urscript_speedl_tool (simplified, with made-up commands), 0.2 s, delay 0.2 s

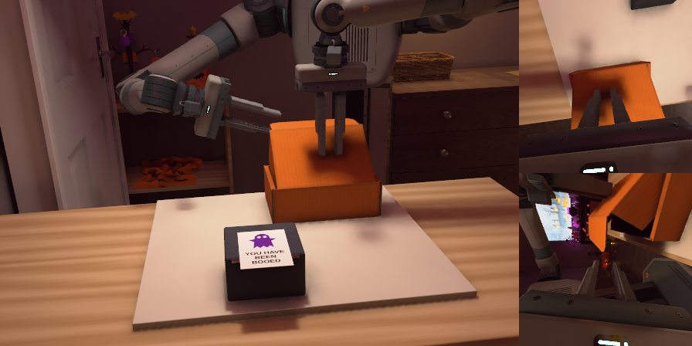R 17 304 1156, 93 33 17, -34 94 4, 30. L 128 322 1003, 0 100 0, -100 0 -9, 22. Base. Camera 470, -1 35 94, 100 4 0

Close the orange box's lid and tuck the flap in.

right: speedl(in_tool([0.004, -0.041, 0.086, -0.21, -0.01, 0.18]), a=5)
right: rq_move(196)
left: speedl(in_tool([-0.002, 0.000, 0.004, 0.00, 0.00, 0.00]), a=5)
left: rq_move(211)
set_base([0.000, 0.000, 0.00])
